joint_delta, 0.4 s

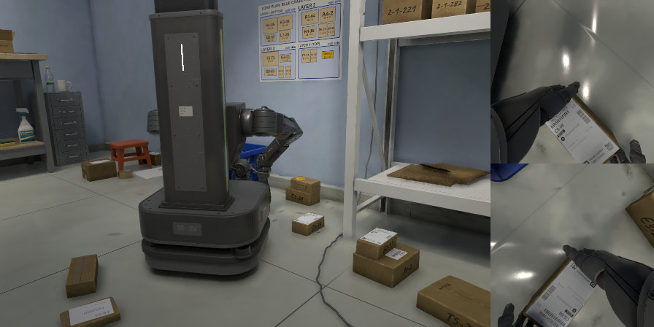R joints 80 17 -126 64 -69 53 -111, 490 -90 71, -64 36 -68, 60 -33 -73, 26, tips 58 74 73, 27 108 93, 5 118 96, -17 110 92, -38 93 81. L joints 73 4 -118 85 -117 55 63, 451 -66 71, 62 -39 -68, 58 -36 73, 25, tips 56 -75 72, 27 -110 91, 5 -117 97, -18 -110 93, -38 -93 81. Torso joints 56. Base. Camera -1275 -450 673, 95 22 -22, 22 -98 -3

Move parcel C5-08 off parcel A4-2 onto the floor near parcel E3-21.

R505505508495509514489504t500500500i501505496m500503497r499504497l499504496 L510509503523493506515506t502501500i501496496m500495496r500495496l498495495
